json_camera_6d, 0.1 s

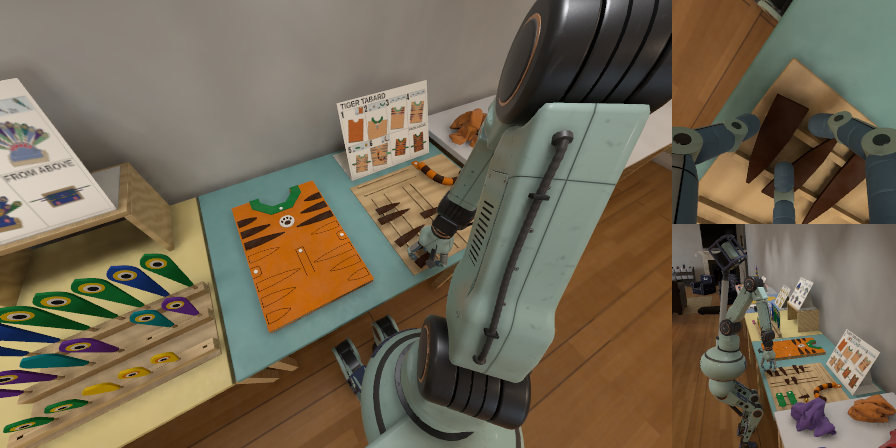R 286 103 725, 0 57 82, -56 -68 47, 46, tips 0 -31 147, 27 16 147, -27 16 147. Base. Head -28 55. Camera 692, 0 -57 -82
{"arm": {"position": [0.286, 0.103, 0.725], "rotation": [-0.825, 0.466, -0.319, -0.565, -0.678, 0.471], "gripper": 0.046, "thumb": [0.000, -0.031, 0.147], "index": [0.027, 0.016, 0.147], "middle": [-0.027, 0.016, 0.147]}, "base": [0.000, 0.000, 0.000], "head": [-0.492, 0.967]}

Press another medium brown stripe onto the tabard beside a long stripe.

{"arm": {"position": [0.286, 0.109, 0.735], "rotation": [-0.825, 0.467, -0.317, -0.565, -0.679, 0.469], "gripper": 0.046, "thumb": [0.000, -0.030, 0.147], "index": [0.026, 0.016, 0.147], "middle": [-0.027, 0.016, 0.147]}, "base": [0.000, 0.000, 0.000], "head": [-0.492, 0.967]}
